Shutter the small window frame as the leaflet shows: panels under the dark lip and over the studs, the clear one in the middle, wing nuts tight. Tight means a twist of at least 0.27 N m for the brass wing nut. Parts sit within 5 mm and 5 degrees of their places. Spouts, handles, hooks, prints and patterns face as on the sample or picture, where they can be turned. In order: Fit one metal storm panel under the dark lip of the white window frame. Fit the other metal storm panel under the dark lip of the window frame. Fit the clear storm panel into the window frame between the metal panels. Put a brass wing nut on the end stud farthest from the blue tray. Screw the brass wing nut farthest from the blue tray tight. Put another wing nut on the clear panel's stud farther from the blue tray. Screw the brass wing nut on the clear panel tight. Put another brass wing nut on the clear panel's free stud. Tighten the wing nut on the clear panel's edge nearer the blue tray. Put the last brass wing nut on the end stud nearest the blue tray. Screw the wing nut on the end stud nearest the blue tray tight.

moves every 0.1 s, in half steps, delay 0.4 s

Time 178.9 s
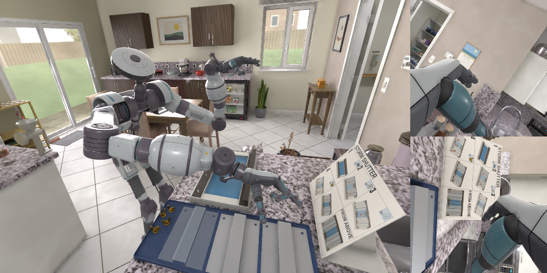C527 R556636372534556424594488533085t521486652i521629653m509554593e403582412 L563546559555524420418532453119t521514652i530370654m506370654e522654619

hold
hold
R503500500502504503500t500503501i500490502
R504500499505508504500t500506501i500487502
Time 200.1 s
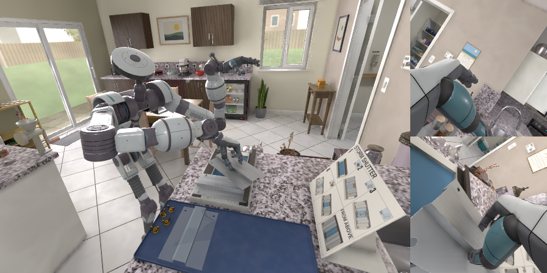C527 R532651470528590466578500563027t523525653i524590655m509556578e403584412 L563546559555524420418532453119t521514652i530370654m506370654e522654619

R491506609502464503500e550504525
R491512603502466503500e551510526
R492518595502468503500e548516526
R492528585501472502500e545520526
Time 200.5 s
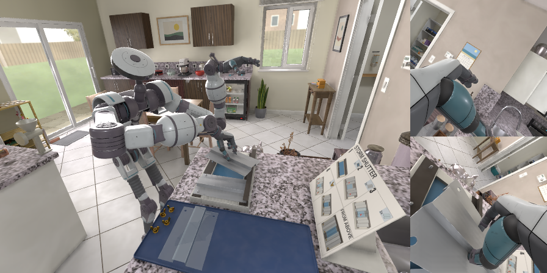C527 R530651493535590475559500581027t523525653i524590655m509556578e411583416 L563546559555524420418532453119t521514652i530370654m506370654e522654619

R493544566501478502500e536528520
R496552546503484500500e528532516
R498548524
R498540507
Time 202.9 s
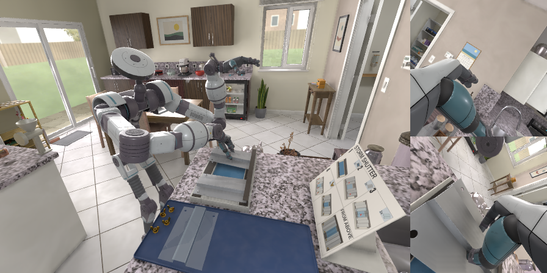C527 R535669520545589487530499595027t526525653i522590654m509556578e427596424 L563546559555524420418532453119t521514652i530370654m506370654e522654619

R501498502496494501500
hold
R502498499497498500500
Rt500535490
R500498500
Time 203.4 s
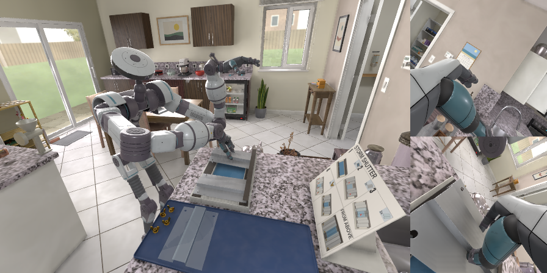C527 R535669520545588486527501596027t525525653i522590654m509556578e428594425 L563546559555524420418532453119t521514652i530370654m506370654e522654619

hold
hold
R497500500
R496504501502500499500
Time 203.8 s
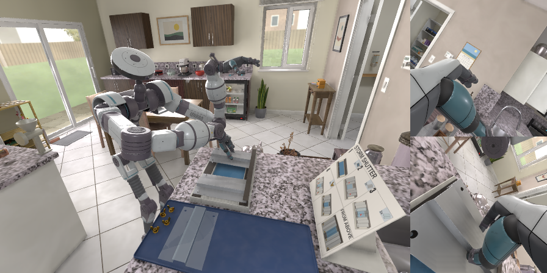C527 R536669520545588486525503597027t524525653i522590654m509556578e428594425 L563546559555524420418532453119t521514652i530370654m506370654e522654619

R496506501500500497500
R497506500499500496500
R498506501499500496500
R497508502499500496500
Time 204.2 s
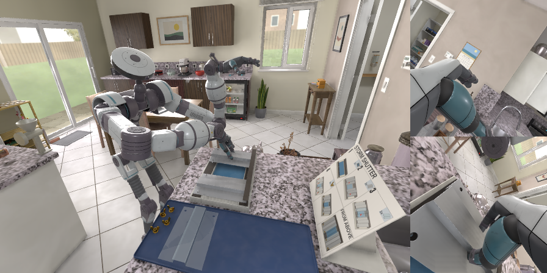C527 R535669520545588486525503597027t524525653i522590654m509556578e428594425 L563546559555524420418532453119t521514652i530370654m506370654e522654619

R496510501499500496500
R497508500498500494500t500535490i506465489
hold
hold
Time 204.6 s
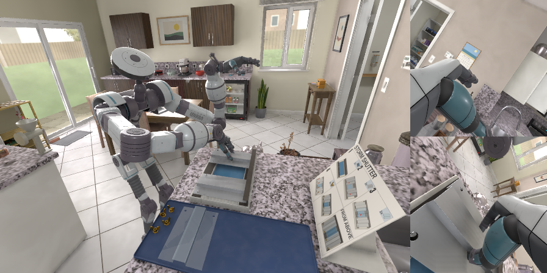C527 R535671520548587486525502597027t524525653i522590654m509556578e427596425 L563546559555524420418532453119t521514652i530370654m506370654e522654619

R500500500
hold
hold
hold
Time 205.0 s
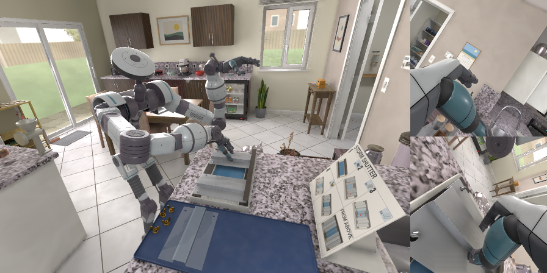C527 R535672520550585485525502597027t523525653i522590655m509556578e427597424 L563546559555524420418532453119t521514652i530370654m506370654e522654619

R500494500
R500490500500500503500
R500488500501502504500
R500490500501502504500e504486502
R500492500504502505500e504488502
R502490499504502505500
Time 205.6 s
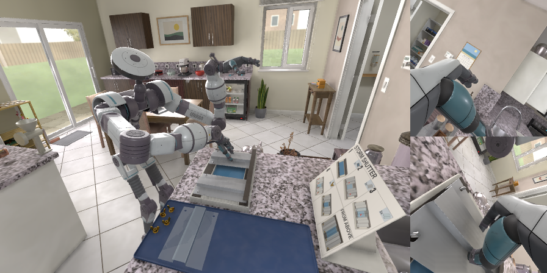C527 R535671520549586485525502597027t523525653i522590655m509556578e427597424 L563546559555524420418532453119t521514652i530370654m506370654e522654619

R502490499
R502492499501500504500
hold
hold
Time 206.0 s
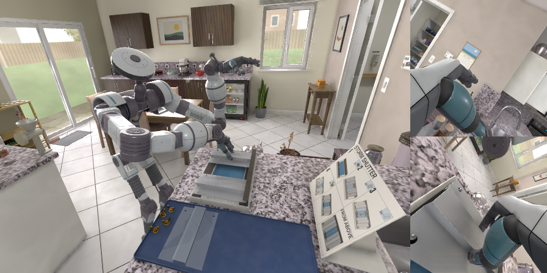C527 R535670520546588486527501596027t522525653i522590655m509556578e427594425 L563546559555524420418532453119t521514652i530370654m506370654e522654619

R498498501
hold
hold
hold
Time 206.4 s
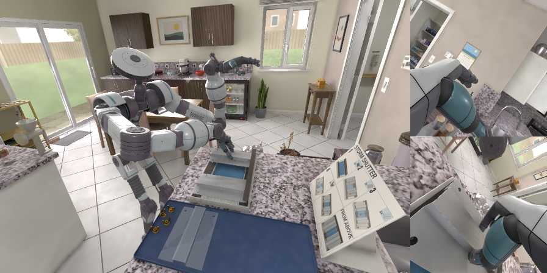C527 R535669520544589486527501596027t522525653i522590655m509556578e428594425 L563546559555524420418532453119t521514652i530370654m506370654e522654619

R500500500502502499500
R500500500503504500500
R500500500503506500500
R502498499503504500500
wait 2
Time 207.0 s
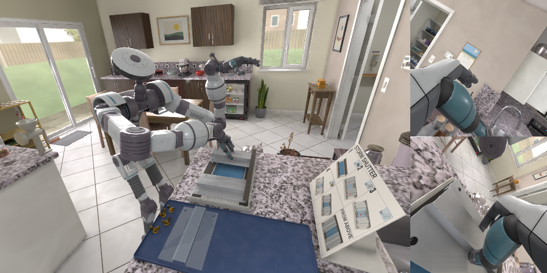C527 R535669520544589487528500596027t522525653i522590655m509556578e428594425 L563546559555524420418532453119t521514652i530370654m506370654e522654619

hold
R498502501500502497500
R498506501
R496508501500500497500
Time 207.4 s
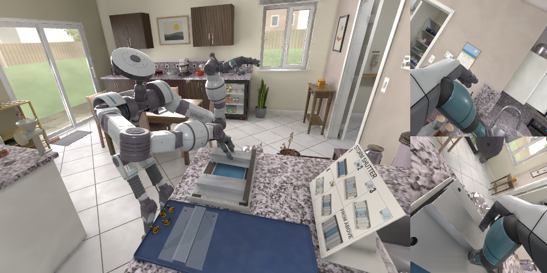C527 R535669520544589487530499595027t522525653i522590655m509556578e427595424 L563546559555524420418532453119t521514652i530370654m506370654e522654619

R497506500499500496500
R497508500
R498508501496500495500
R498508501498500494500
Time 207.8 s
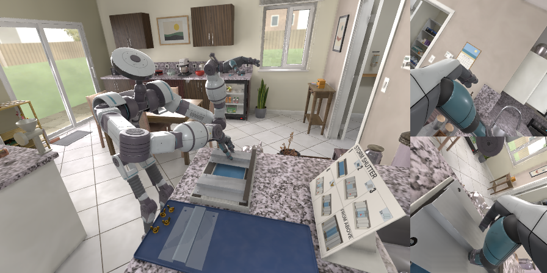C527 R535670520545588487531499595027t522525653i522590655m509556578e427596424 L563546559555524420418532453119t521514652i530370654m506370654e522654619

R498508501
R498506501500500497500
hold
hold
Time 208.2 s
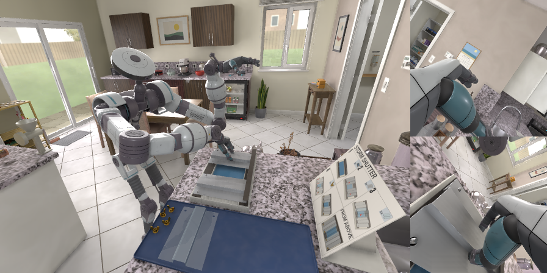C527 R535671520548586485531499595027t522525653i522590655m509556578e426597424 L563546559555524420418532453119t521514652i530370654m506370654e522654619

hold
Rt502527494i504473493
R499500498t501509499i501491499
R499498498t500499500i500501500
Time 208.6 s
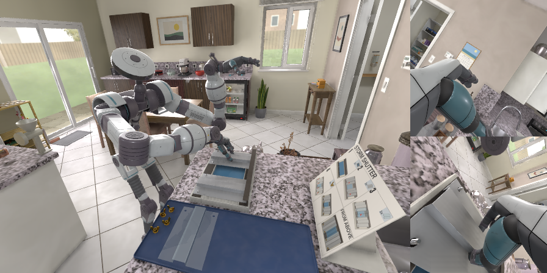C527 R534672520549586485531498595027t521525653i522590655m509556578e426599424 L563546559555524420418532453119t521514652i530370654m506370654e522654619

hold
R502498499
Rt500500499i500500499
R500496500t500498500i500502500
Rt500493500i499506500m500499504
Rt500491500i499510500m500500507
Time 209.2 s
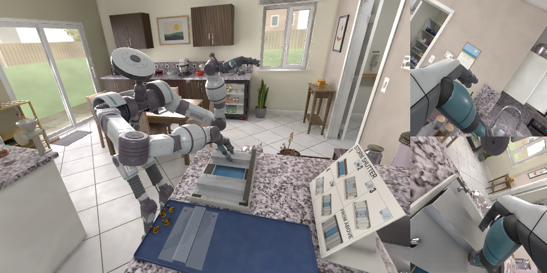C527 R534672520549586486531498595031t521523653i522593655m509556578e426598423 L563546559555524420418532453119t521514652i530370654m506370654e522654619

Rt500491500i499509500m500500507
Rt501495500i500505500m500500508
Rt500498500i500501500m500499506
R501494502m500499505
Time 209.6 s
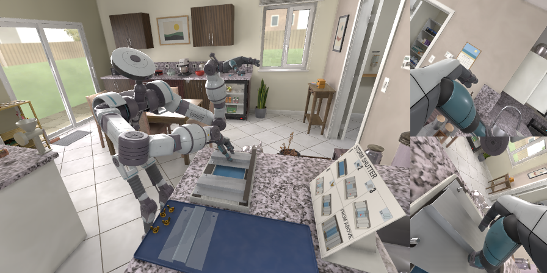C527 R534671520549586486531498595037t521519653i522597655m509555581e426598423 L563546559555524420418532453119t521514652i530370654m506370654e522654619

R501480502m500500503
R499460496500502500500
R495440486500506500500e487458493
R483436465498512501500
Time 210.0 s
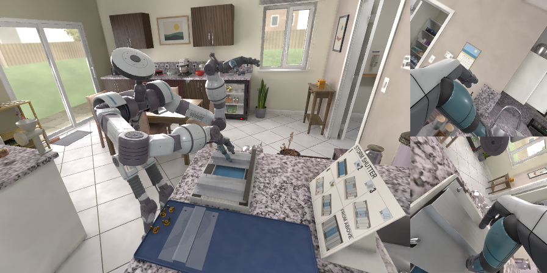C527 R534671520549586486531498595046t521512653i521604655m509554590e426598423 L563546559555524420418532453119t521514652i530370654m506370654e522654619

R470444435498522501500
R458466414501532502500
R455476400500536500500e421496457
R454486399500536500500e419500461
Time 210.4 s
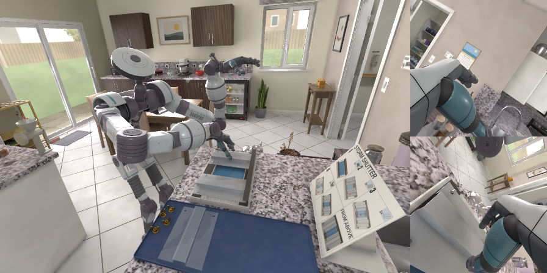C527 R534662518549586484533499594047t521512653i521603655m509555593e423591422 L563546559555524420418532454119t521514652i530370654m506370654e522654619

R455494400500536500500e419504464
R455498400500538500500e424508471
R455502400498538501500
R457498399498536501500
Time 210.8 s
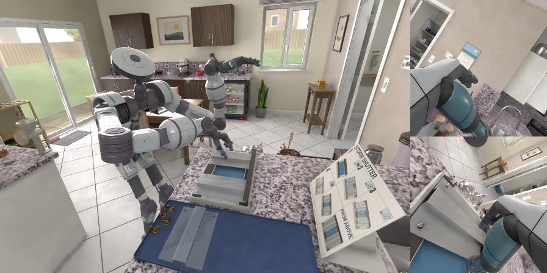C527 R525655500544586474553499585047t521512653i521603655m509555593e407590413 L562546559555524420418532454119t521514652i530370654m506370654e522654619

R456498398498536501500
R454500399498536501500e428502482
R454500399498538501500e435500488
R455500400498538501500e436500489
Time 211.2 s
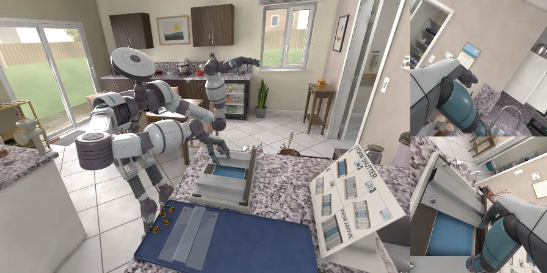C527 R516655480535586464573499568047t521512653i521603655m509555593e391592407 L563546560555524420418532454119t521514652i530370654m506370654e522654619

R457500399500536500500e438504492
R457500399500536500500e438502492
R456500398500536500500e444502496
R457500399498536501500e446502496
